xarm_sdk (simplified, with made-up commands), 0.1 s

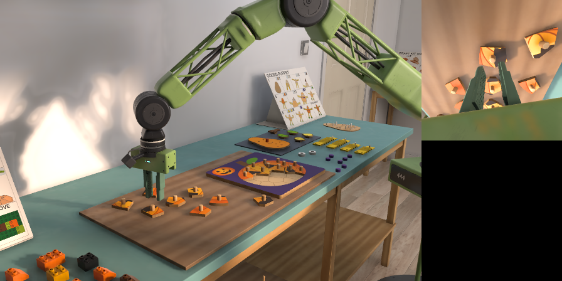R 1009 -19 48, 0 0 -100, 74 -67 0, 25. Base. Camera 1133 983 497, -26 -93 -28, -96 27 0
arm.set_servo_cartesian([1009.1, -19.0, 47.7, 179.9, 0.2, 47.6])
arm.set_gripper_position(202)
base.move(0.0, 0.0, 0.0)

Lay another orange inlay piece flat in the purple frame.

arm.set_servo_cartesian([1016.4, -16.4, 45.7, 180.0, -0.1, 48.0])
